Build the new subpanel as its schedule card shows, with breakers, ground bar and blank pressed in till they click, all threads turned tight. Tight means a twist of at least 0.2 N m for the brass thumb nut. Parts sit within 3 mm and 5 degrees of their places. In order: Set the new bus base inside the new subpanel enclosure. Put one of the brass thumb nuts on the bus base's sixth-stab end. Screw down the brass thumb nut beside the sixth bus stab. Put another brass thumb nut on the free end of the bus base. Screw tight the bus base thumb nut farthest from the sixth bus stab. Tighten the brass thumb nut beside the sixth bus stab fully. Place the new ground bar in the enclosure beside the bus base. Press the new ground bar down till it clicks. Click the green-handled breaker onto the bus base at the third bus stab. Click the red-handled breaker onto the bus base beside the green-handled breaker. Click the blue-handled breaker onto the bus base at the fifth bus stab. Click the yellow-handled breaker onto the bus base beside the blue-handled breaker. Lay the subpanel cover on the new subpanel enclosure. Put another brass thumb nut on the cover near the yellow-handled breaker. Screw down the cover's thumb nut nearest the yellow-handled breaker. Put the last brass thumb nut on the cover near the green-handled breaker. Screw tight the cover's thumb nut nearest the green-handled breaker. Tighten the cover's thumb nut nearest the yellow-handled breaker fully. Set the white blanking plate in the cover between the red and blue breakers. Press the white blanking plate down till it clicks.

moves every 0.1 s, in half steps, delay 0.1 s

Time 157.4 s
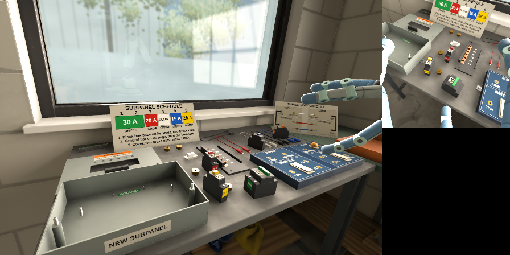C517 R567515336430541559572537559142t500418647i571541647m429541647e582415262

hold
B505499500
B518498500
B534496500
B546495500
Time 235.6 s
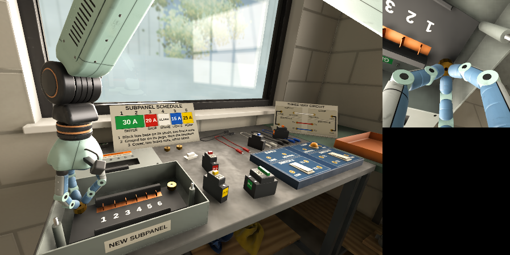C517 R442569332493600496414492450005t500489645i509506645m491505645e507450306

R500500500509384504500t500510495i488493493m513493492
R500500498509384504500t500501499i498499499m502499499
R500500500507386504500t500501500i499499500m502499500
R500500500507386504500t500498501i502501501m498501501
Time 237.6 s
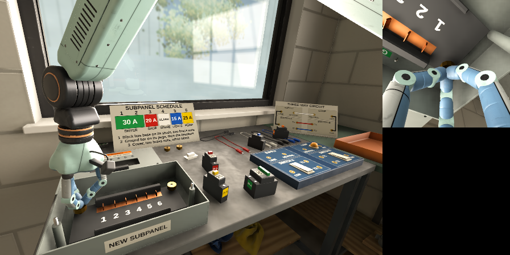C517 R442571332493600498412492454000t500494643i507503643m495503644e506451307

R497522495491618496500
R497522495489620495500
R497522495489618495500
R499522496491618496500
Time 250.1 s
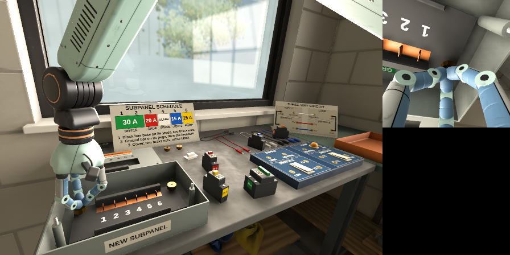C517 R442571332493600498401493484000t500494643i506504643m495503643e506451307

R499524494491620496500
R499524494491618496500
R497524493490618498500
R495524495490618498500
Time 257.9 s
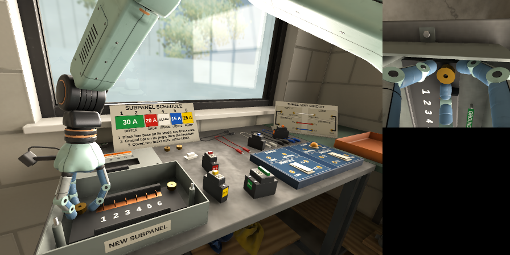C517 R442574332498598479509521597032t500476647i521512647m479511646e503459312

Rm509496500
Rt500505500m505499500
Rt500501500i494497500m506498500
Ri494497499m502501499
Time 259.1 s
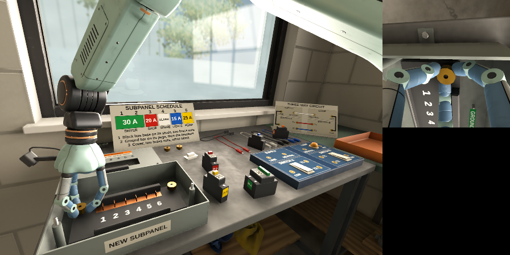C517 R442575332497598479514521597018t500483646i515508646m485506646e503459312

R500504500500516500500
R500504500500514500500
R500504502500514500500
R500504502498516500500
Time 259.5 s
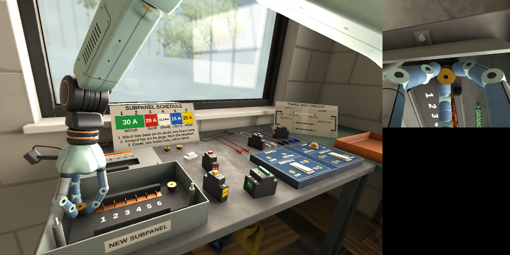C517 R442575332494598480524521595018t500483646i515509646m484506646e504457312

R500504500498516500500
R500504500500514500500
R500504500500514500500
R500504500500516500500
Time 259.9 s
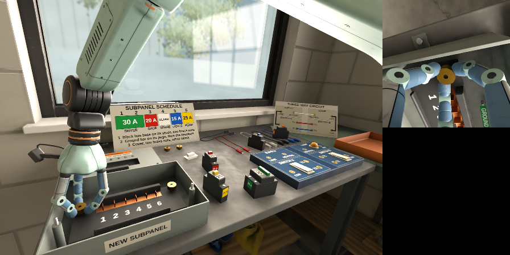C517 R442575332492598481534521592018t500483646i515509646m484506646e505457312

R500504502500516500500
R500504500500516500500
R500504500500514498500
R500504502498514498500
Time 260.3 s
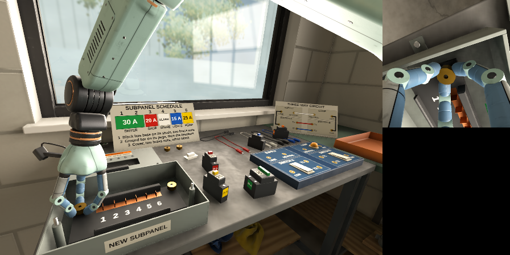C517 R442575332490598482545521587018t500483646i515509646m485506646e505455312

R500504502498516500500
R500504500500514500500
R500504500500508500500
R500504502500504500500
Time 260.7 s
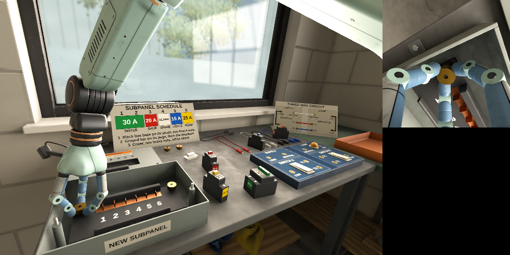C517 R442575332488598483553521582018t500483646i515509646m484506646e506455312

hold
hold
R498502502500474500500t500511495i487492494m514494493
R498502502500450500500t500499500i499500500m501500500
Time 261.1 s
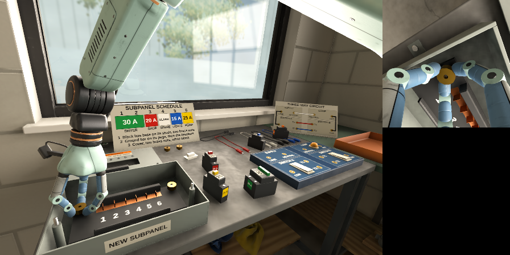C517 R442575332489598482551521583018t500483646i515509646m484506646e506455312

R498502502500462500500t500498500i502500500m499501500
R500502500t500496500i504501500m498502500
Rt500493500i508503500m495506500
Rt500493500i509504501m494508500
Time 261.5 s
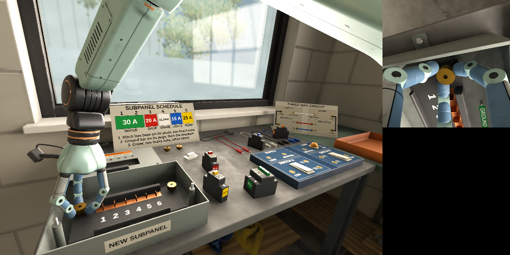C517 R442575332493598481532521592024t500479647i516511646m481506646e505457312

Rt500496500i509504501m494508500
Ri508504501m494508501
Ri508504501
R497500503500496500500m495506502
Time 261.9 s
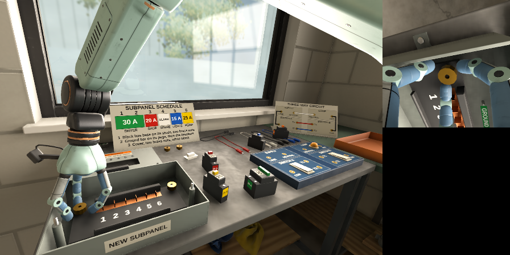C517 R442575331493598481532521592035t500473647i522513646m478512645e505457312

R497500505500472500500m495506502
R497500505498452500500t500506500i498499501m500501502
R497502503498464500500t500512500i491495500m508495501
R498502502t500511500i489494500
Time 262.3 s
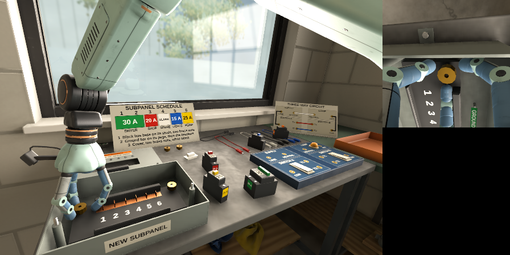C517 R442574332497598479512521597036t500477647i524513647m476514646e504458312

Rt500505500i493496499m511495500
Rt500499499i497499499m506498499
Rt500499499i499500499
Rt500511496i488493495m510495495
Rt500520491i479488488m519490489
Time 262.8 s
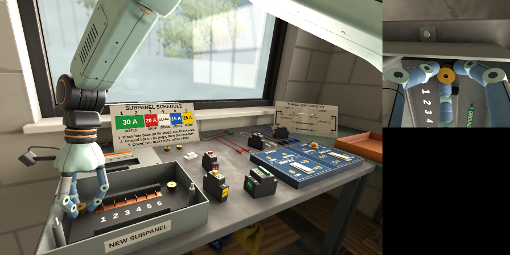C517 R442574332498598479509521597023t500480647i518510647m483509647e503459312

Rt500522489i476486485m523488486
R500504500500506500500t500521489i475485484m524487485
R500506502500512500500t500521489m524487485
R500506502500514500500t500522488i474485483m525486484
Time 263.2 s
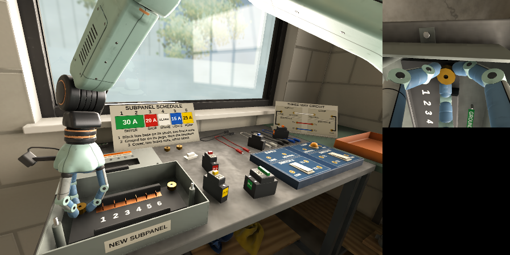C517 R441574332497598479511521597019t500483647i516509646m484508646e503459312

R500506500500514500500t500523487m526486483
R502506500500514500500
R502506500500514500500
R500506500498514500500
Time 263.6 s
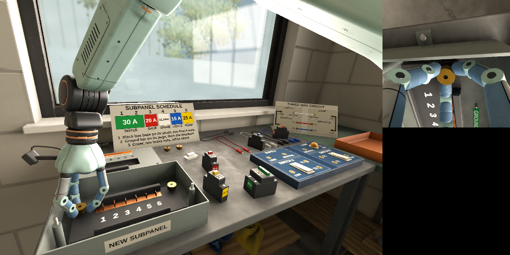C517 R441575332495598480521521596019t500483647i516508646m484508646e504458312

R500506500498516500500
R502504500500516498500
R502504500500514498500
R500506500500514500500
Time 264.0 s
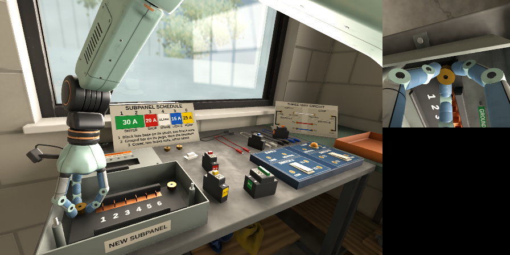C517 R441575332493598480531521593019t500483647i516508646m484508646e504457312

R502506500500516500500
R502504500498516500500
R500504500498514500500
R500506500500514500500
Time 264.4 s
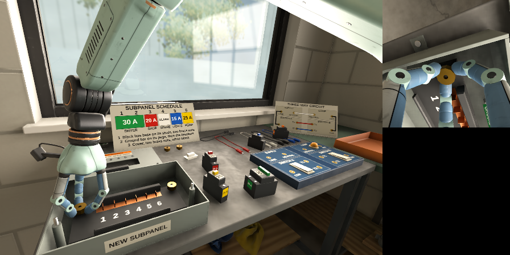C517 R441575332491598481541521589019t500484647i516508646m484508646e505456312

R502506500500516500500
R502504500500516500500
R500504500500514500500i473487483m525485484
hold
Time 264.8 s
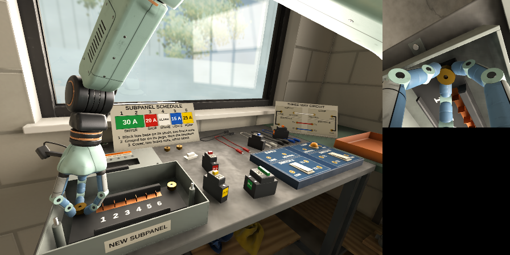C517 R441575332489598482550521584019t500484647i516508646m484508646e506455312

hold
hold
R500504502500474500500t500512495i486493493m514492493
R500502502500452500500t500499500i500499500m501500500
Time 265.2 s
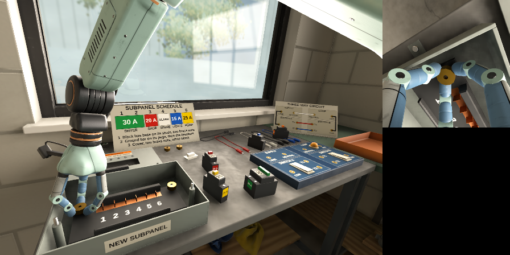C517 R441575332488598483553521582019t500484646i515509646m484508646e506455312

R500502500498464500500t500498500i503500500m499502500
R502502500498486500500t500496500i504501500m498503500
Rt500492499i508503500m495506499
Rt500492499i509504500m494507500
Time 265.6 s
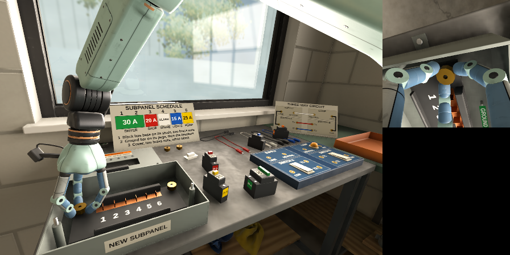C517 R441574332493598480532521592024t500480647i517510646m481508646e505457312

Rt500495500i509505501m493507501
R498500502500496500500t500499500i509505501m494506501
R495500503500472500500i508505502m494506502
R495500505500452500500t500506500i499500501m501500502
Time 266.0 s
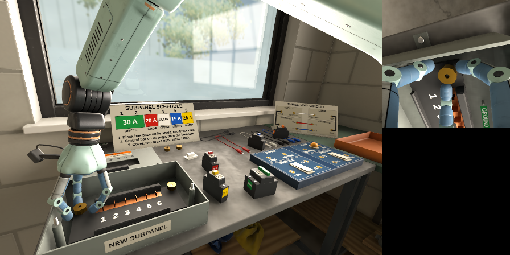C517 R442574331493598480531521593036t500473647i521512646m478513645e505457312

R497500503500464500500t500512500i492495501m508496501
R498502502t500511500i490494500m509495501
Rt500505500i493496500m511495500
Rt500499499i494497499m506498499
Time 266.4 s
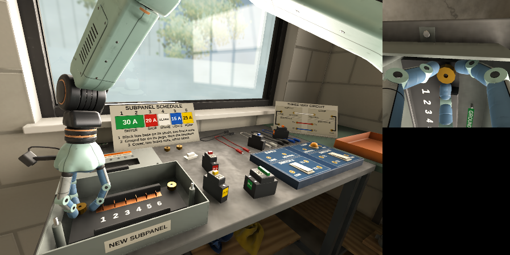C517 R442574332498598479509521597026t500481647i518511647m480510647e503459312

Rt500501499i498499499
Rt500511495i488493494m511495494
R500502500t500520491i479489488m521490488
Rt500525487i473485481m527486482
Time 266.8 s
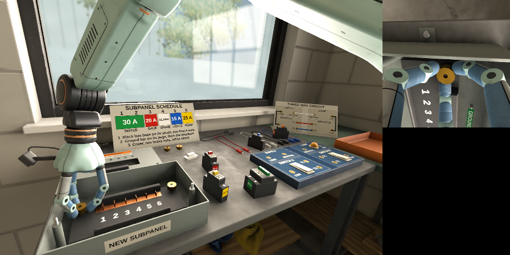C517 R441574332498598479509521597021t500481647i516509647m483508647e503459312

R500504502500504500500
R500506502500510500500t500522488m526487483
R500506502500514500500
R500504502500516500500i475484483m526489484
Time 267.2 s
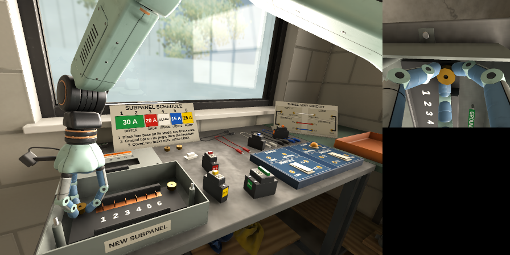C517 R441575332497598479513521597018t500483646i515509646m484506646e503459312

R500504500500516498500
R500504500500514498500
R500504502500514500500
R500504502498516500500
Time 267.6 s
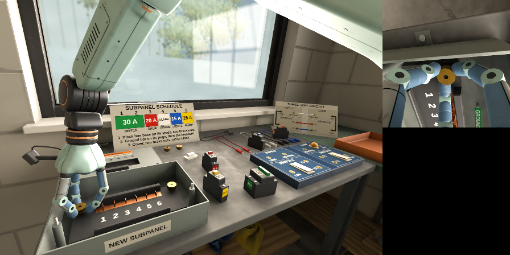C517 R442575332495598480523520595018t500483646i515508646m484507646e504458312

R500504502498516500500
R500506502500514500500
R500504500500514500500
R500504500500516500500
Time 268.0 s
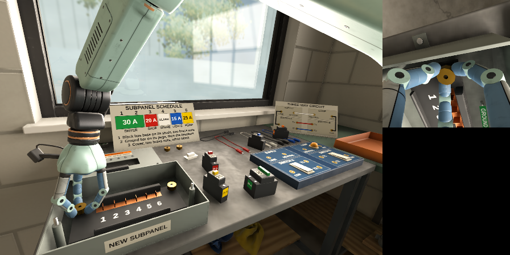C517 R442575332492598480533521592018t500483647i515508646m484507646e505457312

R500506502500516500500
R500504502500514500500
R500504502500514500500
R500506502500516500500
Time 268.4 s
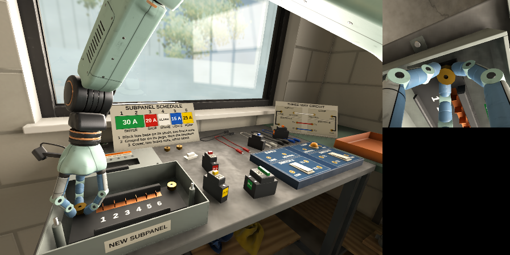C517 R442575332490598481543521588018t500483646i515508646m484507646e505456312

R500504502500516500500
R500504500498514498500
hold
R500506502500502500500
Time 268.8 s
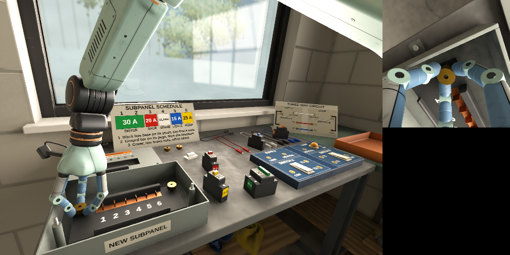C517 R442575332488598482552521583018t500483646i515508646m484507646e506455312

hold
hold
R500504502500482500500t500517491i481487488m521492488
R500502502500462500500t500506498i493495497m508497497
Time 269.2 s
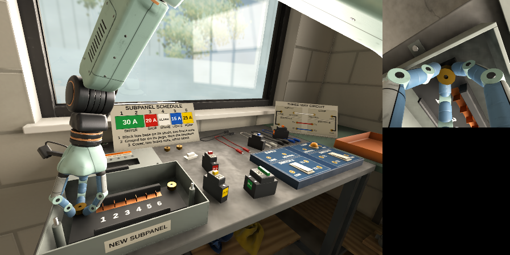C517 R442575332488598483553521582018t500483646i515508646m484507646e506455312

R500502502500458500500t500499500i501500500m499501500
R498502502500464500500
R500502500498478500500t500498500i502501500m498502500
R500502500t500496499i505502500m497503500
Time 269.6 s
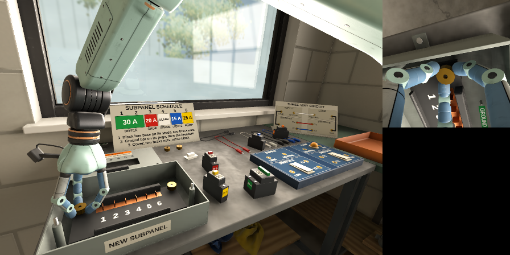C517 R441574332493598480529521593022t500481647i516510646m482507646e505457312

Rt500492499i509504500m494507500
Ri510505501m493508501
Rt500496500i509505501m493508501
Ri508504501m494507501
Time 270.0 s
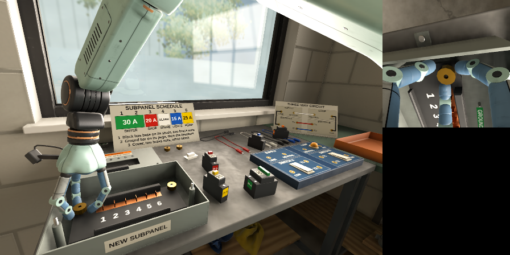C517 R442575332494598479526521594033t500474646i520512646m479510645e504457312

Ri507504501m494507502
Ri507504501m494506502
hold
Ri506504501m494505503
R497502505500500500500
Ri505505501
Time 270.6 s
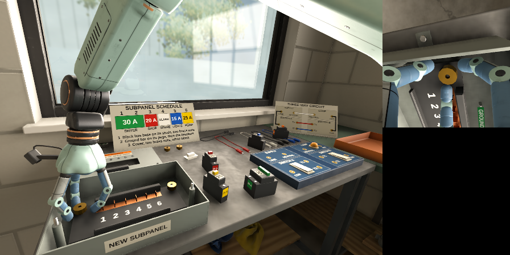C517 R442574331494598480526521594039t500473646i524513647m476514645e504457312

R499500506m495505503
R499490504
R499478504t500505500i496500500m501500502
R500470502t500511500i489494499m511492499
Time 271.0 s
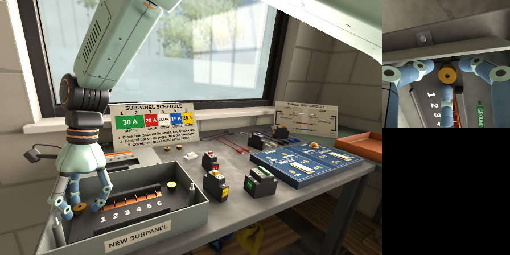C517 R442573332494598480525521594044t500472646i526515647m473517648e505456312

R500470500500492500500t500511500m513491498
R500480500505458507500t500511500i489493499m513491498
R500494500509420516500t500505500m505496499
R500500500510402521500t500504500m504497500
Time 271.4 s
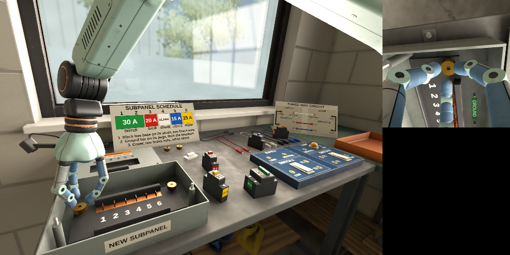C517 R442568332494598481512520597018t500485647i516509646m485509647e506454311

R500500498510400519500t500502500i496498500m504498500
R500500500510398519500t500504498i495497497m505497497
R500500500511398517500t500501500i498499500m502499500
R500500500511398517500t500506498i494496497m507496497
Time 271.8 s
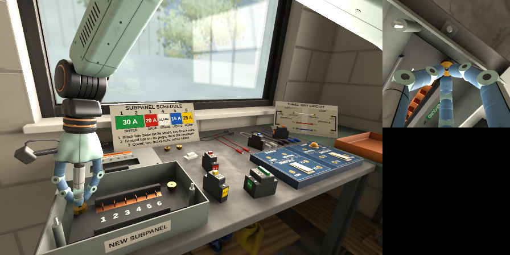C517 R442568332494598484440509580007t500489646i510506646m490506646e506452310

R500500498509398516500t500511495i488493493m513493493
R500500500511398515500t500502499i498499499m502499499
R500500500511398515500t500496501i503502502m497502502
R500500498511398513500
